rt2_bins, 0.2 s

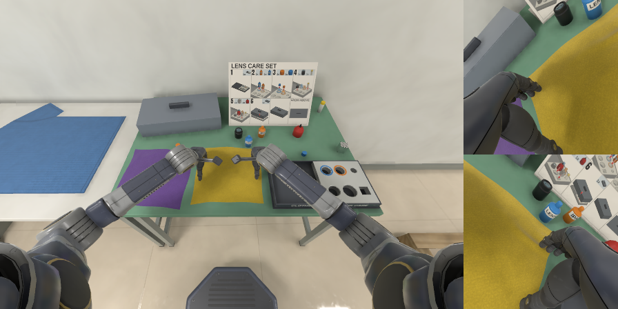R 541 -100 872, 1 -1 -100, 100 2 1, 86, tips 15 -4 125, 21 98 126, 4 97 125, -13 98 122, -27 97 106. L 537 124 874, 2 -1 -100, -100 6 -2, 94, tips 15 8 124, 21 -101 126, 4 -101 126, -13 -101 122, -27 -100 105. Base. Head 0 52. Camera 109 0 1498, 62 0 -79, 0 -100 0

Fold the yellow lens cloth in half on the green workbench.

0 123 128 125 128 128 132 0 128 125 128 128 131 128 128 130 128 128 130 128 128 130 127 124 127 125 128 130 130 0 128 129 128 128 127 128 128 126 128 128 126 128 128 127 127 128 128 128 128 128
